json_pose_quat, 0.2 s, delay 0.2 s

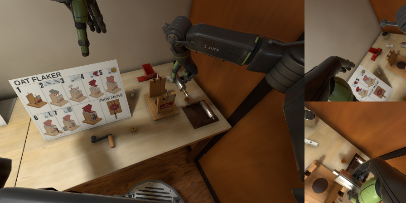R 536 -67 1021, -13 27 -95, 40 -87 -30, 24, tips 15 28 124, 23 66 126, 5 66 126, -10 43 56, -22 42 51. L 425 186 1251, 0 0 -100, -100 0 0, 96, tips 15 12 123, 21 -106 124, 4 -106 125, -13 -107 122, -28 -104 102. Base. Head 5 52. Camera 100 7 1421, 61 5 -79, 9 -100 0
{"right": {"position": [0.536, -0.067, 1.021], "rotation": [0.149, -0.965, -0.212, 0.033], "gripper": 0.024, "thumb": [0.015, 0.028, 0.124], "index": [0.023, 0.066, 0.126], "middle": [0.005, 0.066, 0.126], "ring": [-0.010, 0.043, 0.056], "little": [-0.022, 0.042, 0.051]}, "left": {"position": [0.425, 0.186, 1.251], "rotation": [0.002, 0.707, -0.707, 0.000], "gripper": 0.096, "thumb": [0.015, 0.012, 0.123], "index": [0.021, -0.106, 0.124], "middle": [0.004, -0.106, 0.125], "ring": [-0.013, -0.107, 0.122], "little": [-0.028, -0.104, 0.102]}, "base": [0.000, 0.000, 0.000], "head": [0.085, 0.904]}

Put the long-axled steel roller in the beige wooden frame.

{"right": {"position": [0.558, 0.010, 1.012], "rotation": [0.205, -0.955, -0.210, 0.042], "gripper": 0.009, "thumb": [0.018, 0.059, 0.111], "index": [0.021, 0.048, 0.119], "middle": [0.005, 0.049, 0.118], "little": [-0.021, 0.042, 0.051]}, "left": {"position": [0.425, 0.187, 1.250]}}
